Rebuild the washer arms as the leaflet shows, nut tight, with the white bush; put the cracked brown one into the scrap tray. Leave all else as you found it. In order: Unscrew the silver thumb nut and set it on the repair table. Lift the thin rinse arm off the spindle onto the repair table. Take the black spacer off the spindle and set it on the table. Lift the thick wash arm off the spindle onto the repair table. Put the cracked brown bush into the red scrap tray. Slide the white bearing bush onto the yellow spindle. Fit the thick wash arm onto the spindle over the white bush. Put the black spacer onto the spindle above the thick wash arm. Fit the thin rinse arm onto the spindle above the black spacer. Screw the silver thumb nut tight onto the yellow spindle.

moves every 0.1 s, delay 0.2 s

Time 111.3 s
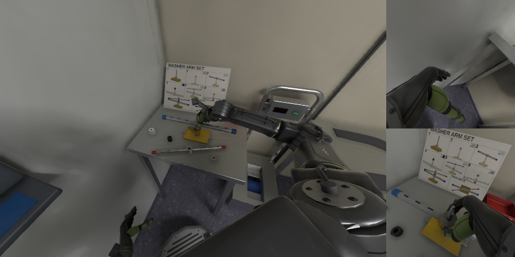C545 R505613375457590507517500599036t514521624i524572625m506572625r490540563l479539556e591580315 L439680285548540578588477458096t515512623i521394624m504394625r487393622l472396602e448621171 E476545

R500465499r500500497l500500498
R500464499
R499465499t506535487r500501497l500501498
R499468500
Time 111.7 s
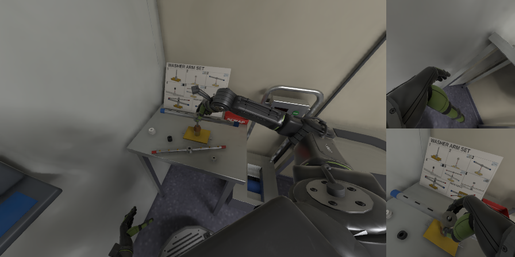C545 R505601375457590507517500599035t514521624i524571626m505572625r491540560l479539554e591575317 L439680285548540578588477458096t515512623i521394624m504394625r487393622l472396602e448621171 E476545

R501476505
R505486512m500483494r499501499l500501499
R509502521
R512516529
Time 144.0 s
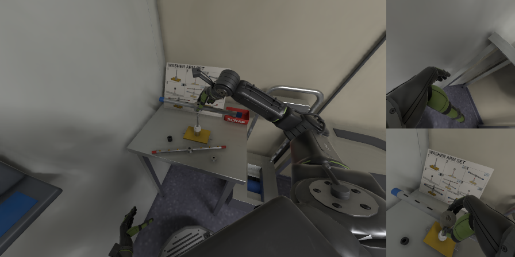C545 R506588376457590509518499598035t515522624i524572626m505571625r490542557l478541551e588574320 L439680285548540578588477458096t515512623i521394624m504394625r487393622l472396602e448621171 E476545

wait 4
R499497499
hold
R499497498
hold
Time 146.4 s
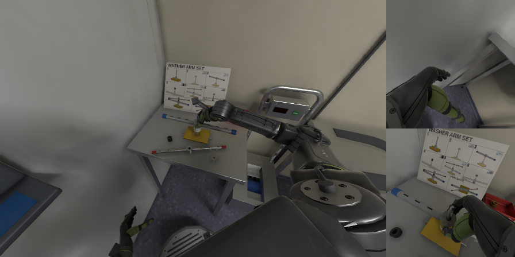C545 R506615375457590508518500598035t515521624i523572626m506571625r490543556l478542550e591582314 L439680285548540578588477458096t515512623i521394624m504394625r487393622l472396602e448621171 E476545

R499499499t500496500i500505500m500505500
Rt500489500i500511500m500513500r500498503l500498504
Rt500491500i500508500m501509500r500497504l500499503
Rt500495500i500504500m501505500r500499505l501498506
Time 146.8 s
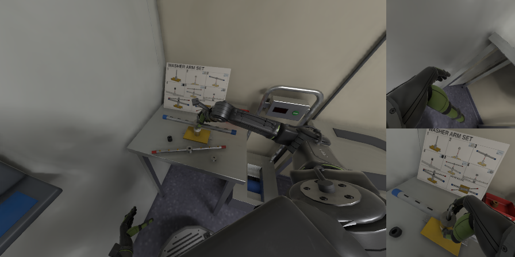C545 R506615375457590508518500598044t515517624i523576626m505575625r490543556l478542551e591582314 L439680285548540578588477458096t515512623i521394624m504394625r487393622l472396602e448621171 E476545

Rr500499503l501499503
R500500499t500501500l500500502
Rr500500502l500500502
Rr500500502
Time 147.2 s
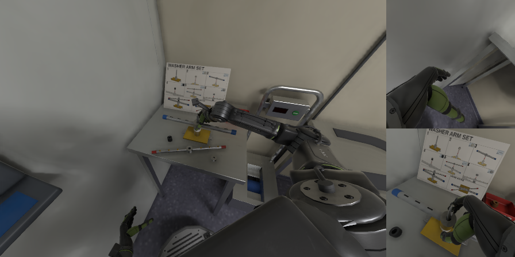C545 R506615375457590508518500598057t515510624i523583626m506582625r490541561l478539556e591582314 L439680285548540578588477458096t515512623i521394624m504394625r487393622l472396602e448621171 E476545

Rr500500502
Rr500500502l501500502
Rr500500502
R502492499r500500502
R508481498500501500500
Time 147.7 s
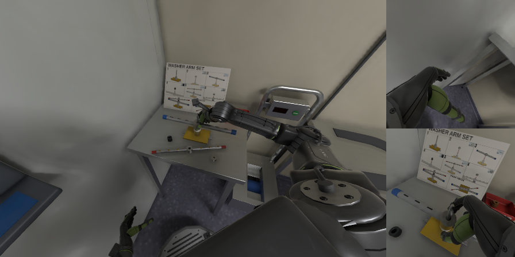C545 R506615375457590508518500598057t515511624i523583626m506582625r490540564l479539558e591582314 L439680285548540578588477458096t515512623i521394624m504394625r487393622l472396602e448621171 E476545

R510467495
R509456491500501500500
R500453486500502499500t500505500i500490499m500495500
R486458482500502499500
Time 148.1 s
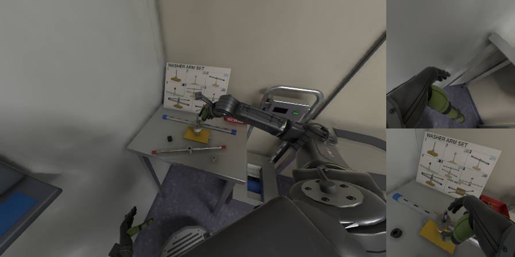C545 R509605373457590509519500598057t515511624i523582626m506582625r490540566l479539559e593579314 L439680285548540578588477458096t515512623i521394624m504394625r487393622l472396602e448621171 E476545

R471473480500502499500t500505500i500495500e472499520
R459492481500503499500t500504500i500498500m500495500e462507522
R455511485500503499500t500504500
R456526490499503499500t500504500m500496500
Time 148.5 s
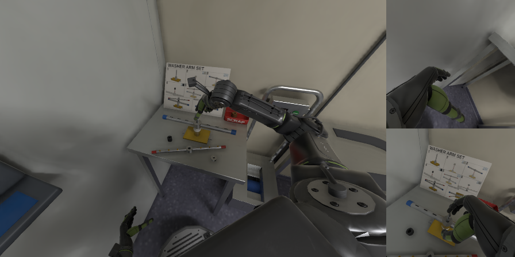C545 R502591366458590510523499597045t515516624i524574625m506578625r490540566l479539559e588576320 L438680285548540578588477458096t515512623i521394624m504394625r487393622l472396602e448621171 E476545

R460535495i500498500m500499500
R465540498500502500500t501513498i500493499m500494499r500500498l500500499
R470542500501503500500t500505500i500498500m500498500r500499500l500499500
R474544501501503500500t500499500i500502500m500500501r500500501e477518496
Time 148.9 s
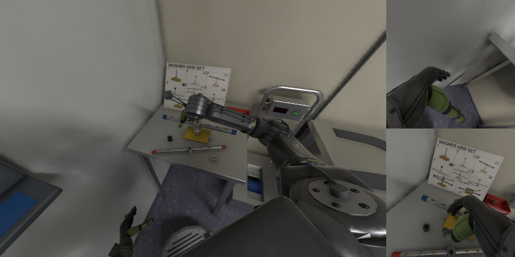C545 R484603363459591511526500596038t515520624i523572625m506573625r490540566l479539559e571583325 L439680285548540578588477458096t515512623i521394624m504394625r487393622l472396602e448621171 E476545

R478539502m500503501l500500501
R484530503500501500500
R491519502
R497507500
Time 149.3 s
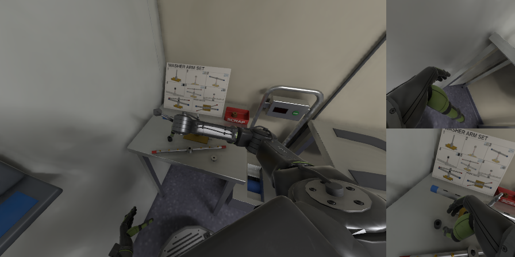C545 R473621364460591513529500596036t515522624i524573625m506573626r490540566l478539560e561592323 L439680285548540578588477458096t515512623i521394624m504394625r487393622l472396602e448621171 E476545

hold
R500499499
hold
R499503500
R496509501
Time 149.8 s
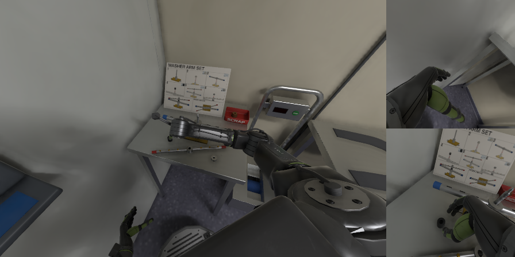C545 R472624364460591513530500595037t515521624i524573625m506573626r490540566l478539560e558594323 L439680285548540578588477458096t515512623i521394624m504394625r487393622l472396602e448621171 E476545

R493514502
R492516502
R493515501t500505500i500496500m500495499
R494514501
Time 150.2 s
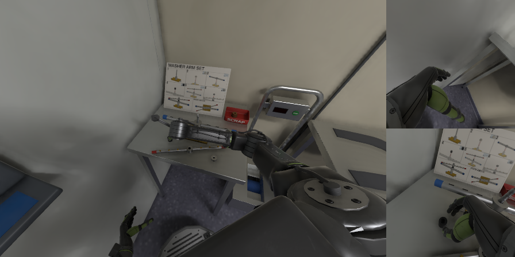C545 R470628365460591513530500595037t515521624i524573625m506573626r490540566l478539560e556595322 L439680285548540578588477458096t515512623i521394624m504394625r487393622l472396602e448621171 E476545

R496509501t500505500m500495500
R498504500t500504500i500496500m500496500
Rt500503500i500496500m500496500
Rt500503500m500496500
